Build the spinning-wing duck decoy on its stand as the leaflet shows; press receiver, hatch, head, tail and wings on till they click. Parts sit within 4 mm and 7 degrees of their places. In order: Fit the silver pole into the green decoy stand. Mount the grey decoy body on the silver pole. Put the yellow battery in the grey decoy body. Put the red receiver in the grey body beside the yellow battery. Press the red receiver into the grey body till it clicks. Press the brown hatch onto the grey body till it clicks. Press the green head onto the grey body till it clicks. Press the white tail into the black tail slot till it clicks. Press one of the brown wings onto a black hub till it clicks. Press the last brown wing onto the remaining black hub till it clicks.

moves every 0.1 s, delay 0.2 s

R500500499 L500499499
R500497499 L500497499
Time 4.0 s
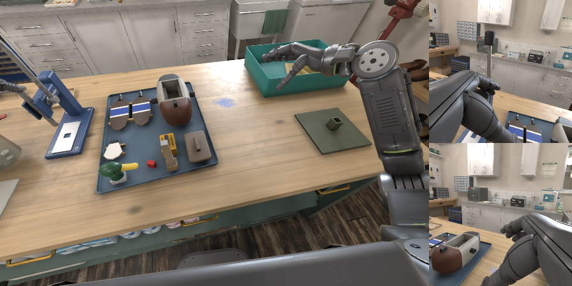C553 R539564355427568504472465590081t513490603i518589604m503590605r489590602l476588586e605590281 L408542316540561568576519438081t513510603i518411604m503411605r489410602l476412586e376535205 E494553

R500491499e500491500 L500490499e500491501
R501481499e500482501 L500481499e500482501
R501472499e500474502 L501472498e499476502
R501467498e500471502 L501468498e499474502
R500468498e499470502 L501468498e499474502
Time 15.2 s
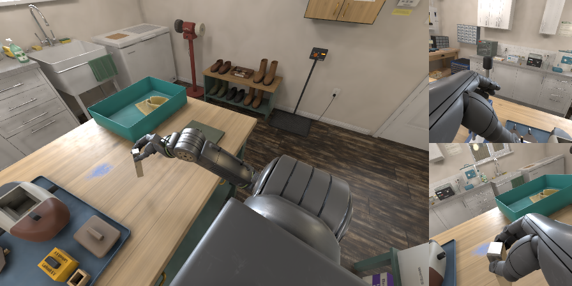C546 R442603340418552476473501596014t509523604i520549605m504551606r491536547l482536543e548619309 L374544218476561575597519515081t513510603i518411604m503411605r489410602l476412586e435538120 E446546

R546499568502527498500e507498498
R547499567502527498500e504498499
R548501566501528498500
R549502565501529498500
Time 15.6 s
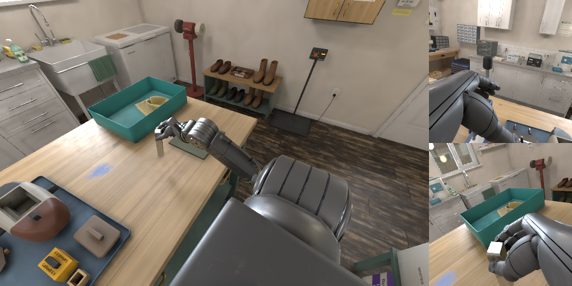C546 R455602361415553500500500600014t510523604i520549605m503550605r491536547l482536543e551619309 L374544218476561575597519515081t513510603i518411604m503411605r489410602l476412586e435538120 E446546

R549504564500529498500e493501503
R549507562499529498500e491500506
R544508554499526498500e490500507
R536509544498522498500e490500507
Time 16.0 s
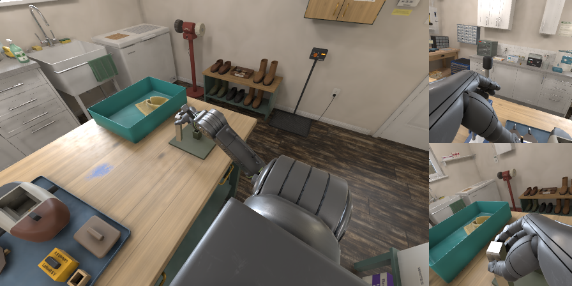C546 R470603382420555524528499596014t511523604i520549605m502550605r491536547l482536543e549619309 L374544218476561575597519515081t513510603i518411604m503411605r489410602l476412586e435538120 E446546

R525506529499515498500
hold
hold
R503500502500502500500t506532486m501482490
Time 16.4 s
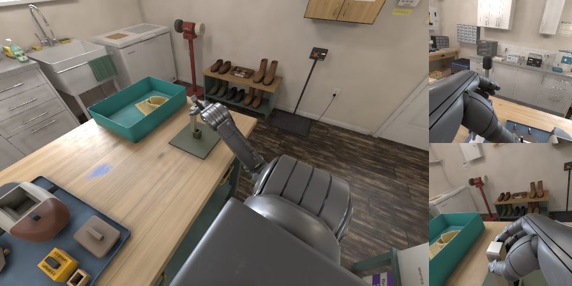C546 R480605396428557540548500588014t511523604i520549605m502549605r491536547l482536543e547619311 L374544218476561575597519515081t513510603i518411604m503411605r489410602l476412586e435538119 E446546

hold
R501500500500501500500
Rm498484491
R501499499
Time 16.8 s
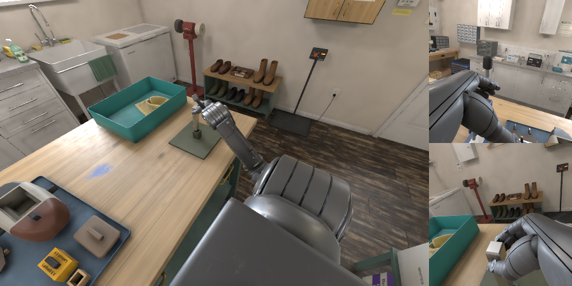C546 R481606397429557541550500586014t512523604i520549605m507549605r491536547l482536543e546619311 L374544218476561575597519515081t513510603i518411604m503411605r489410602l476412586e435538119 E446546

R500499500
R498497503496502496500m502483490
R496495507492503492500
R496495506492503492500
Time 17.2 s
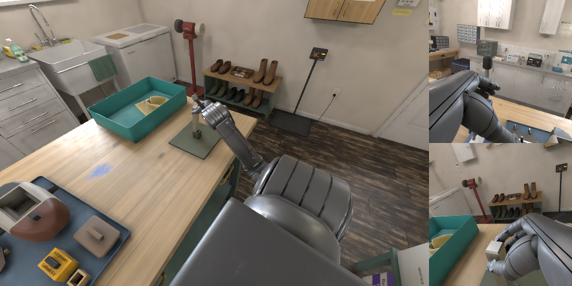C546 R481606397429557542551500586014t513523604i520550605m501548604r491536547l482536543e546619312 L374544218476561575597519515081t513510603i518411604m503411605r489410602l476412586e435538119 E446546

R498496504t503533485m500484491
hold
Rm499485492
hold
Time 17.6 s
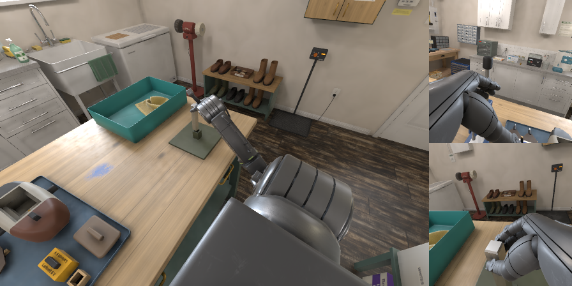C546 R480605399435565539553502585014t513523605i520549605m506549605r491536547l482536543e543616317 L374544218476561575597519515081t513510603i518411604m503411605r489410602l476412586e435538119 E446546

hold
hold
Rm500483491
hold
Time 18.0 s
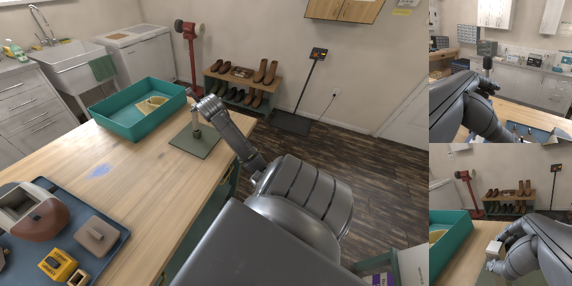C546 R480605399435565539553502585014t513523604i520550605m503549605r491536547l482536543e543616317 L374544218476561575597519515081t513510603i518411604m503411605r489410602l476412586e435538119 E446546

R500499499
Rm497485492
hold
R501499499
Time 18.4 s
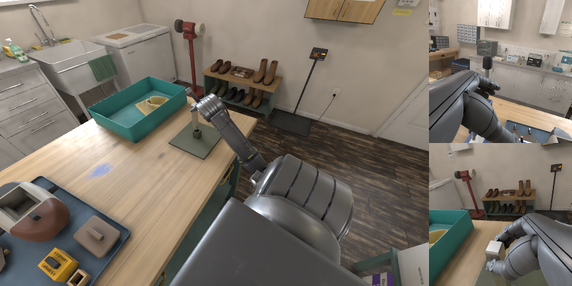C546 R480605399435565539553502585014t513523604i520549605m508549605r491536547l482536543e543616317 L374544218476561575597519515081t513510603i518411604m503411605r489410602l476412586e435538119 E446546

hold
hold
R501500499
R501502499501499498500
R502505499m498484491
